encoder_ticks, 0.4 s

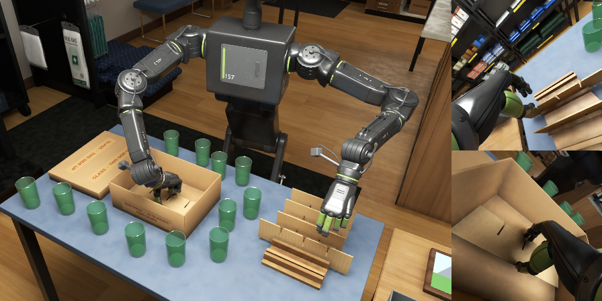R joints 83 18 -119 58 -51 86 40, 465 -144 29, -1 2 -100, -99 16 2, 59, tips 15 10 124, 24 85 125, 6 83 125, -10 42 58, -22 41 53. L joints 59 74 -64 100 67 -49 20, 540 382 162, 5 0 -100, -98 18 -5, 20, tips 15 -29 124, 23 -64 125, 7 -64 126, -10 -40 66, -22 -39 60. Torso joints 465. Base. Camera 1361 344 981, -77 -24 -60, -33 95 3
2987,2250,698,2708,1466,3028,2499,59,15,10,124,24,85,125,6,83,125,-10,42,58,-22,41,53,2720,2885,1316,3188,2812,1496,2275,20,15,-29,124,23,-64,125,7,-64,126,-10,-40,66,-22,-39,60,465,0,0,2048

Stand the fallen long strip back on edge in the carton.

2990,2252,699,2709,1467,3030,2502,45,16,14,124,23,83,125,6,83,125,-10,42,58,-21,40,53,2720,2885,1316,3188,2812,1496,2275,20,15,-29,124,23,-64,125,7,-64,126,-10,-40,66,-22,-39,60,465,0,0,2048
